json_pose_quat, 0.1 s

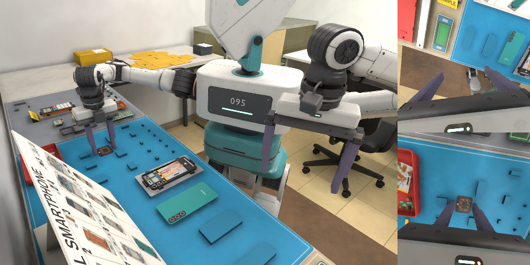R 336 -412 12, 0 0 -100, -89 45 0, 54. L 393 214 171, 0 0 -100, 0 -100 0, 128. Base. Camera 840 198 514, -77 -37 -52, -44 90 0
{"right": {"position": [0.336, -0.412, 0.012], "rotation": [0.001, -0.524, 0.851, 0.000], "gripper": 0.054}, "left": {"position": [0.393, 0.214, 0.171], "rotation": [0.000, 1.000, 0.001, 0.001], "gripper": 0.128}, "base": [0.000, 0.000, 0.000]}

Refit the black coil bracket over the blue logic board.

{"right": {"position": [0.336, -0.412, 0.011], "gripper": 0.045}, "left": {"position": [0.393, 0.213, 0.171]}}
